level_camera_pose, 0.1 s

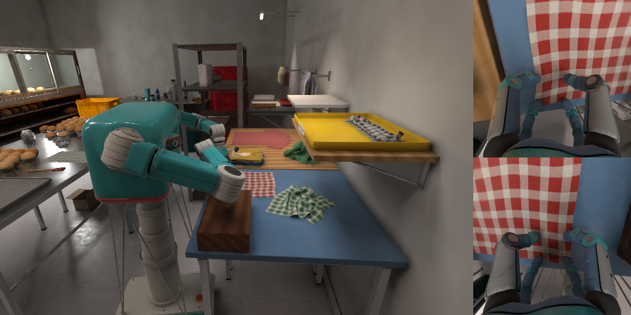R -97 546 968, 19 97 15, -76 24 -61, 50, tips 0 -31 123, 32 0 123, 0 32 123, -31 0 123. L -81 547 1169, 12 98 -17, 61 -21 -76, 51, tips 0 32 123, 31 0 123, 0 -33 124, -32 0 123. Base. Camera 567, -1 38 93, 100 2 0
R476637492519597515424524439050t500500500i500500500m500500500r500500500 L480637542512598483561479424051t500500500i500500500m500500500r500500500 B500500500

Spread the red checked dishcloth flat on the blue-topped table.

R475637492518597515424524439057m500507501 L480637542512598483561479424054m500497500
